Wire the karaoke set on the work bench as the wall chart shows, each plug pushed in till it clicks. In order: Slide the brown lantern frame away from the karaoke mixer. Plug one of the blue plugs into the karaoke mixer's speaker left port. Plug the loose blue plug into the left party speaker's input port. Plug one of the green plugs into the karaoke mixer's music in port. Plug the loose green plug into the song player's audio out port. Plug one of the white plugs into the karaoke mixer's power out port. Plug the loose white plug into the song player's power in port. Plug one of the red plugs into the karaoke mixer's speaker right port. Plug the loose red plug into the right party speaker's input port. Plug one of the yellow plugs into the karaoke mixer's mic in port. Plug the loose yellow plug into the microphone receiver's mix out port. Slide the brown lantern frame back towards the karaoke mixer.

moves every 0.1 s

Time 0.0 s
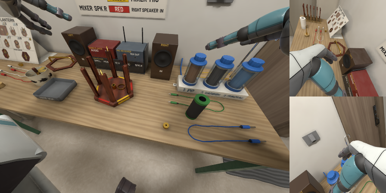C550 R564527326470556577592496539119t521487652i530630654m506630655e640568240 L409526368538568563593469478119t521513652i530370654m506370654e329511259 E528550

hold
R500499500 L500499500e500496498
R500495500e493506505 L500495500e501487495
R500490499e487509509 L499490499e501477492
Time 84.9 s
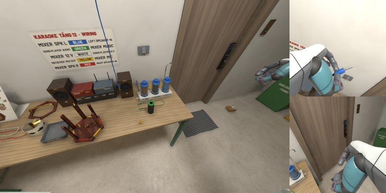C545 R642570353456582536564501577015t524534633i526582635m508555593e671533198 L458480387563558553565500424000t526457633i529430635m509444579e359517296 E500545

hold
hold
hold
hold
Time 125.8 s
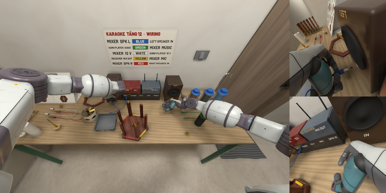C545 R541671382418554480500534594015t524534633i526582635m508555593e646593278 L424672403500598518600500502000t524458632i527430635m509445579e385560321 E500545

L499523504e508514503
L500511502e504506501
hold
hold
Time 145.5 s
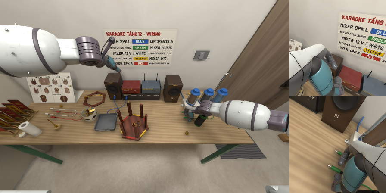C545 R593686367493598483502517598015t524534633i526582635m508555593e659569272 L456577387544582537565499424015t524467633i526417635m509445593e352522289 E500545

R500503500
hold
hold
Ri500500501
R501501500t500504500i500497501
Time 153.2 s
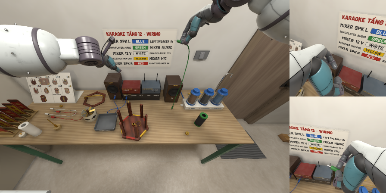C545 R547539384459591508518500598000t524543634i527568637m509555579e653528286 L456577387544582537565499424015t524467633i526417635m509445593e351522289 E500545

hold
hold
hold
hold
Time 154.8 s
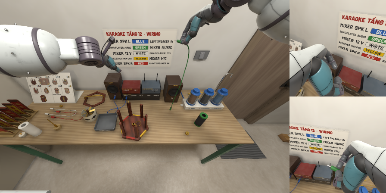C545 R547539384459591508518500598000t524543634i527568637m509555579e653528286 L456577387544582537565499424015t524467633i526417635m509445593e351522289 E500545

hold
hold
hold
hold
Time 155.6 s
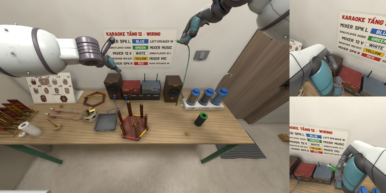C545 R547539384459591508518500598000t524543634i527568637m509555579e653528286 L456577387544582537565499424015t524467633i526417635m509445593e351522289 E500545

hold
Rt505516492i504484489
hold
hold
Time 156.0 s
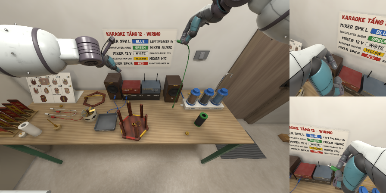C545 R547539384459591508518500598000t524543634i527568637m509555579e653528286 L456577387544582537565499424015t524467633i526417635m509445593e351522289 E500545

hold
hold
hold
hold
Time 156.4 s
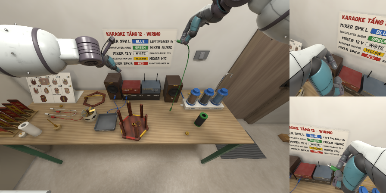C545 R547539384459591508518500598000t525543634i527568636m509555579e653528286 L456577387544582537565499424015t524467633i526417635m509445593e351522289 E500545

hold
hold
hold
hold
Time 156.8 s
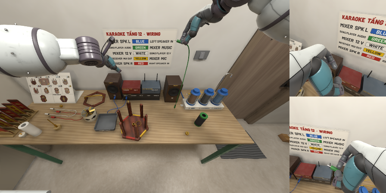C545 R547539384459591508518500598000t525543634i527568636m509555579e653528286 L456577387544582537565499424015t524467633i526417635m509445593e351522289 E500545

hold
hold
hold
hold
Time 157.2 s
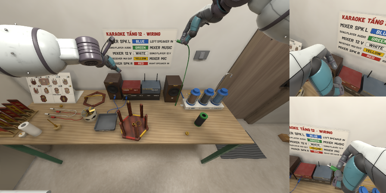C545 R547539384459591508518500598000t525543634i527568636m509555579e653528286 L456577387544582537565499424015t524467633i526417635m509445593e351522289 E500545

hold
hold
hold
hold
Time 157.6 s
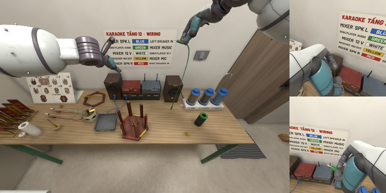C545 R547539384459591508518500598000t525543634i527568636m509555579e653528286 L456577387544582537565499424015t524467633i526417635m509445593e351522289 E500545

hold
hold
Rt502517491
hold
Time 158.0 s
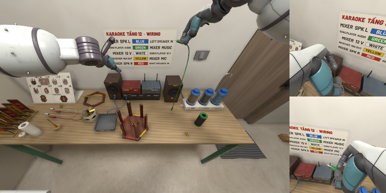C545 R547539384459591508518500598000t525543634i527568636m509555579e653528286 L456577387544582537565499424015t524467633i526417635m509445593e351522289 E500545

hold
hold
hold
hold
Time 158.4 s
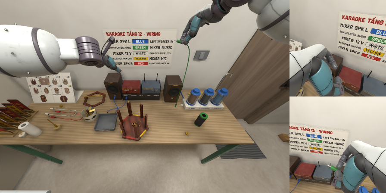C545 R547539384459591508518500598000t525543634i527568636m509555579e653528286 L456577387544582537565499424015t524467633i526417635m509445593e351522289 E500545

hold
hold
hold
hold
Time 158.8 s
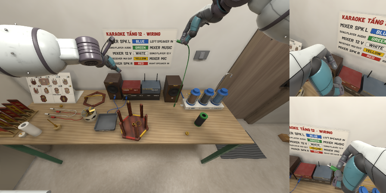C545 R547539384459591508518500598000t525543634i527568636m509555579e653528286 L456577387544582537565499424015t524467633i526417635m509445593e351522289 E500545

hold
hold
hold
hold
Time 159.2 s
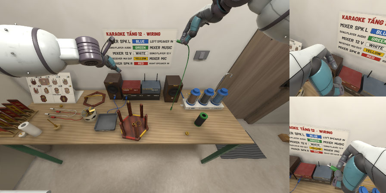C545 R547539384459591508518500598000t525543634i527568636m509555579e653528286 L456577387544582537565499424015t524467633i526417635m509445593e351522289 E500545

hold
hold
hold
hold
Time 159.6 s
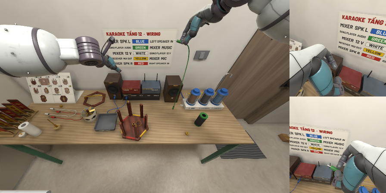C545 R547539384459591508518500598000t525543634i527568636m509555579e653528286 L456577387544582537565499424015t524467633i526417635m509445593e351522289 E500545

hold
hold
hold
hold
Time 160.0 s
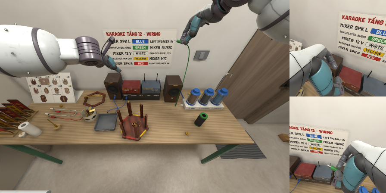C545 R547539384459591508518500598000t525543634i527568636m509555579e653528286 L456577387544582537565499424015t524467633i526417635m509445593e351522289 E500545

hold
hold
hold
hold
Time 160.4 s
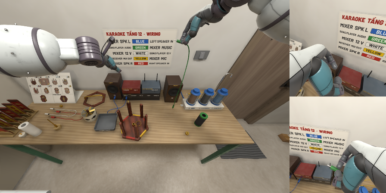C545 R547539384459591508518500598000t525543634i527568636m509555579e653528286 L456577387544582537565499424015t524467633i526417635m509445593e351522289 E500545

hold
hold
hold
hold
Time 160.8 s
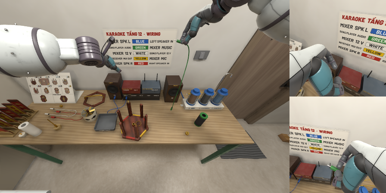C545 R547539384459591508518500598000t525543634i527568636m509555579e653528286 L456577387544582537565499424015t524467633i526417635m509445593e351522289 E500545

hold
hold
hold
hold
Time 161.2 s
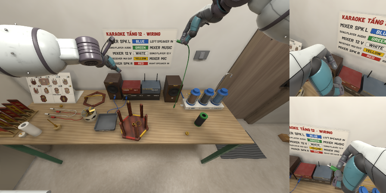C545 R547539384459591508518500598000t525543634i527568636m509555579e653528286 L456577387544582537565499424015t524467633i526417635m509445593e351522289 E500545

hold
hold
hold
hold
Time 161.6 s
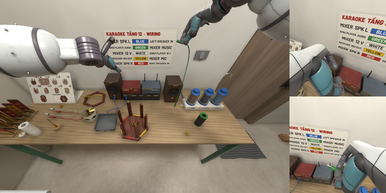C545 R547539384459591508518500598000t525543634i527568636m509555579e653528286 L456577387544582537565499424015t524467633i526417635m509445593e351522289 E500545

hold
hold
hold
hold
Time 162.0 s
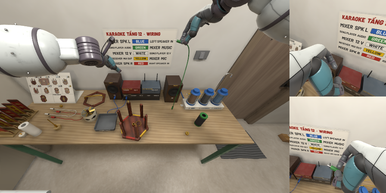C545 R547539384459591508518500598000t525543634i527568636m509555579e653528286 L456577387544582537565499424015t524467633i526417635m509445593e351522289 E500545

Rt501516492i504484489
hold
hold
hold
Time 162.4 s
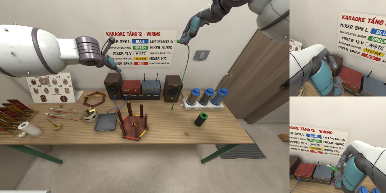C545 R547539384459591508518500598000t525543634i527568636m509555579e653528286 L456577387544582537565499424015t524467633i526417635m509445593e351522289 E500545

hold
hold
hold
hold
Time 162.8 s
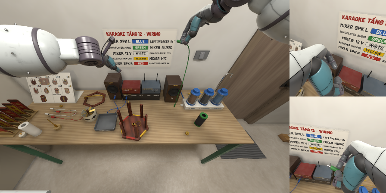C545 R547539384459591508518500598000t525543634i527568636m509555579e653528286 L456577387544582537565499424015t524467633i526417635m509445593e351522289 E500545

hold
hold
hold
hold
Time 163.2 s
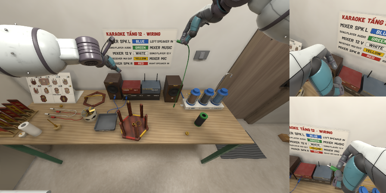C545 R547539384459591508518500598000t525543634i527568636m509555579e653528286 L456577387544582537565499424015t524467633i526417635m509445593e351522289 E500545

hold
hold
hold
hold
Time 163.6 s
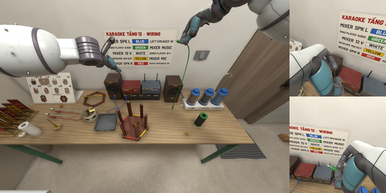C545 R547539384459591508518500598000t525543634i527568636m509555579e653528286 L456577387544582537565499424015t524467633i526417635m509445593e351522289 E500545

hold
hold
hold
hold
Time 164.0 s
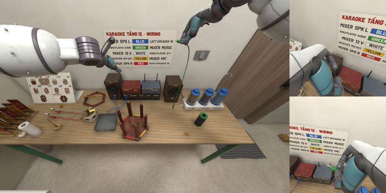C545 R547539384459591508518500598000t525543634i527568636m509555579e653528286 L456577387544582537565499424015t524467633i526417635m509445593e351522289 E500545

hold
hold
hold
hold
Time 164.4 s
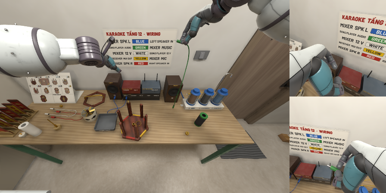C545 R547539384459591508518500598000t525543634i527568636m509555579e653528286 L456577387544582537565499424015t524467633i526417635m509445593e351522289 E500545

R496505490 L495511501499502499500
R493511480 L489523502499505497500
R490519472499500499500 L481537503498507495500
R487524472499499498500 L478542503497509493500e482523477
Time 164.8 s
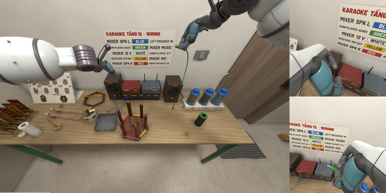C545 R544545376459591507518500598000t525543634i527568636m509555579e654530284 L452587388550581532559495420015t524467633i526417635m509445593e348527285 E500545

R485532481499499497500 L476547504497510492500e483521477
R483538493499500495500 L476548505497510492500e485520478
R474541503498500494500 L476550505497510493500e488521482
R462535507498500494500 L476547506497510492500e491517485
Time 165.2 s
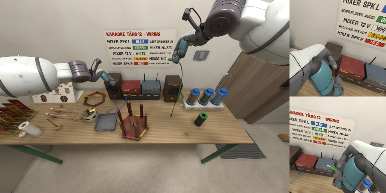C545 R536559374465593506517500599000t525543634i527568636m509555579e652532288 L443606389561576520547486413015t524467633i526417635m509445593e342536278 E500545

R455535508498500493500 L476549505497510492500e494514490
R453535507498500493500 L475550504497510492500e497512496
R455531507499500494500 L477546503497510493500
R460532507499501495500e464503537 L479543503497509493500
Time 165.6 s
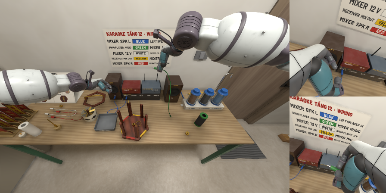C545 R518573376473596503517501598000t525543634i527568636m509555579e639533305 L435625390571570507532477408015t524467633i526417635m509445593e341540275 E500545

R465529508499502496500e466503532 L482539504497508494500e502515504
R470528509498502497500e468504527 L483536504498507494500e501526501
R472528509497503497500 L484535503498507494500e500534498
R473529511496504498500 L484534503498507494500e501537498
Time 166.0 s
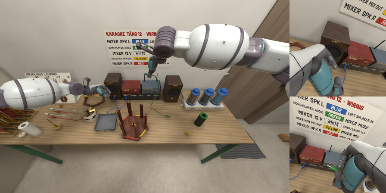C545 R506585380478597501521504598000t525543634i527568636m509555579e625535316 L428639392576565498521472406015t524467633i526417635m509445593e342549276 E500545

R474530513495505499500 L484534503498507494500
R475533515495507499500 L484537503498507494500
R475535518494508500500 L483539504498508494500
R473540520493510500500e462517521 L482541504498508494500
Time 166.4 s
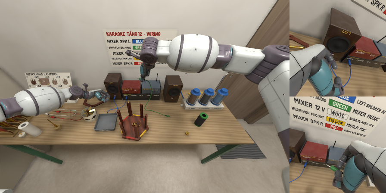C545 R496598386478597494530512594000t525543634i527568636m509555579e612541326 L421653393580559487508468406015t524467633i526417635m509445593e344565277 E500545

R473544522491511500500e459519520 L483536503498507494500
R472544523492511500500e457521518 L488527502499505495500
R472544523492511501500e457524516 L493514501500503498500
R473546522492512501500e456525514 L498506499
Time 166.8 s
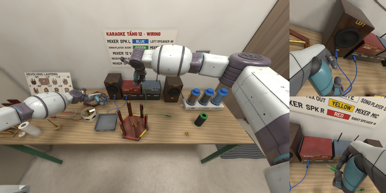C545 R484617395476596485545524586000t525543634i527568636m509555579e595550333 L417663393582554481500466406015t524467633i526417635m509445593e349577279 E500545

R473546522492512501500e455526512
R474545521492513502500e456526510
R478544516492514503500e462527506
R484540511493516504500e472526502
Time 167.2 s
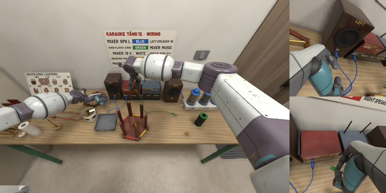C545 R474635402470593478559536573000t525543634i527568636m509555579e577560337 L417663393582554481500466406015t524467633i526417635m509445593e349577279 E500545

R491532504494518505500
R497528498495518506500
R499526495496518506500
R500524495497518506500
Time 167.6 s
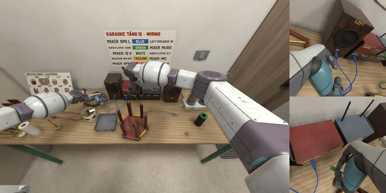C545 R472646402457588481571546553000t525543634i527568636m509555579e572570336 L417663393582554481500466406015t524467633i526417635m509445593e348577279 E500545

R499524495496518506500t500516492
R499525494496518507500e503519494
R499525494495518507500e503519494
R500524494495518506500e503520494
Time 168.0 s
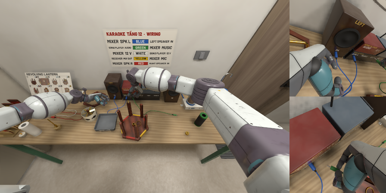C545 R471655400445583488577556531000t524543634i527568636m509555579e574578334 L417663393582554481500466406015t524467633i526417635m509445593e349577279 E500545

R500527492495517506500e503523493
R499528489496517506500e505523491
R499531484498517505500e508524489
R500534480499516504500e509525488
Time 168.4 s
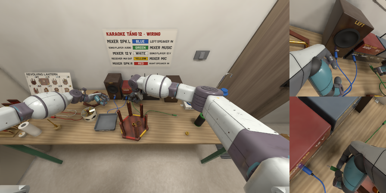C545 R470667395437578498578562510000t524543634i527568636m509555579e576587330 L417663393582554481500466406015t524467633i526417635m509445593e348576279 E500545

R501533479499513503500
R501524485500509502500
R500512492500505501500
R500506496
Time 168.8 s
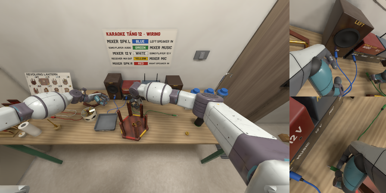C545 R471675390436576505576565500000t524543634i527568636m509555579e578595326 L417663393582554481500466406015t524467633i526417635m509445593e348576279 E500545

hold
hold
hold
hold
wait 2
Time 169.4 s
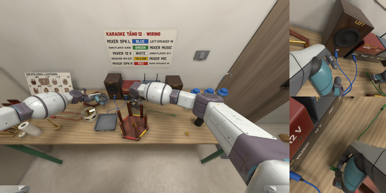C545 R471675390436576505576564500000t524543634i527568636m509555579e578595326 L417663393582554481500466406015t524467633i526417635m509445593e348576279 E500545

hold
R501500510502502500500
R502500520505504500500
R503500530508506500500e493496503
R503500534509506500500e491496504
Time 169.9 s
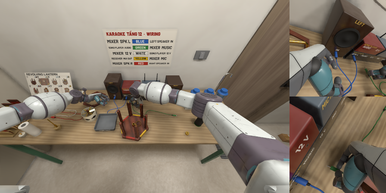C545 R471676397436576512576564500000t524543634i527568636m509555579e577594327 L417663393582554481500466406015t524467633i526417635m509445593e348577279 E500545

R502499532507505500500e490496504
R502500524504503500500
R500499514
hold
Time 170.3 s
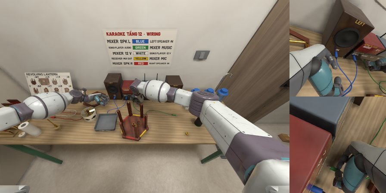C545 R472675407437575519576565501000t524543634i527568636m509555579e573593328 L417663393582554481500466406015t524467633i526417635m509445593e349576279 E500545

hold
hold
hold
hold
